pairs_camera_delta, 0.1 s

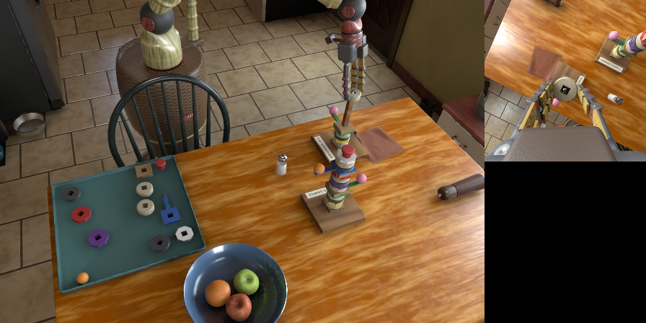R 367 -239 1398, 17 77 61, -65 56 -52, 53. Base. Camera 1130, 1 -68 -73

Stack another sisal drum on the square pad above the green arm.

position x=+0 y=+22 z=+23 rotation rx=-0.4 ry=+0.2 rz=-0.2 grip=-9
